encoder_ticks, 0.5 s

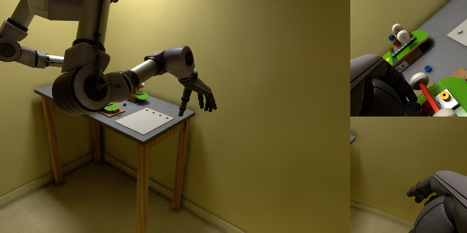R joints -36 30 139 9 -65 24, 306 -328 1006, 0 0 -100, 100 0 0, 96, tips 15 -12 123, 26 105 124, 5 106 125, -16 106 122, -40 102 103. L joints -41 3 120 -10 -43 20, 243 304 875, 0 1 -100, -98 -21 0, 9, tips 18 -34 124, 21 -59 125, 5 -56 125, -12 -43 56, -28 -41 51. Torso joints 764. Base. Camera -280 -875 1348, 61 67 -43, 76 -64 8
1642,2385,3631,2155,1313,2326,96,15,-12,123,26,105,124,5,106,125,-16,106,122,-40,102,103,1583,2077,3411,1931,1554,2270,9,18,-34,124,21,-59,125,5,-56,125,-12,-43,56,-28,-41,51,764,0,0,2048

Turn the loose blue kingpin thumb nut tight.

1640,2390,3631,2155,1315,2331,96,15,-12,123,26,105,124,5,106,125,-16,106,122,-40,102,103,1579,2099,3417,1991,1563,2203,0,18,-62,112,20,-45,120,5,-42,117,-12,-42,56,-28,-40,51,764,0,0,2048
